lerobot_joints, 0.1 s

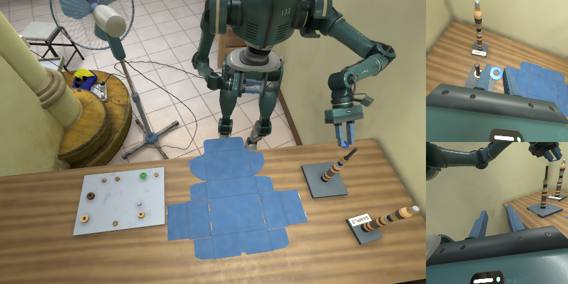R joints -12 14 -10 129 -87 67 -65, 301 -14 244, 12 99 0, 99 -12 1, 42. L joints 80 45 -75 99 38 -79 -111, 630 250 315, 74 20 -64, 27 -96 1, 27. Torso joints 465. Base. Camera 1074 -203 967, -54 -1 -84, -4 100 1
{"right_j1.pos": -12.1, "right_j2.pos": 14.5, "right_j3.pos": -9.5, "right_j4.pos": 128.6, "right_j5.pos": -87.0, "right_j6.pos": 67.4, "right_j7.pos": -65.0, "right_grip.pos": 38, "left_j1.pos": 80.1, "left_j2.pos": 44.6, "left_j3.pos": -75.1, "left_j4.pos": 98.9, "left_j5.pos": 37.6, "left_j6.pos": -79.4, "left_j7.pos": -110.6, "left_grip.pos": 25, "t1.pos": 464.7, "forward.pos": 0.0, "left.pos": 0.0, "turn_left.pos": 0.0}

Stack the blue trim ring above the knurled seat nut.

{"right_j1.pos": -12.0, "right_j2.pos": 14.5, "right_j3.pos": -9.5, "right_j4.pos": 128.6, "right_j5.pos": -87.0, "right_j6.pos": 67.4, "right_j7.pos": -65.0, "right_grip.pos": 38, "left_j1.pos": 80.3, "left_j2.pos": 48.3, "left_j3.pos": -73.9, "left_j4.pos": 95.5, "left_j5.pos": 40.2, "left_j6.pos": -74.7, "left_j7.pos": -116.2, "left_grip.pos": 21, "t1.pos": 464.6, "forward.pos": 0.2, "left.pos": -0.2, "turn_left.pos": 0.0}
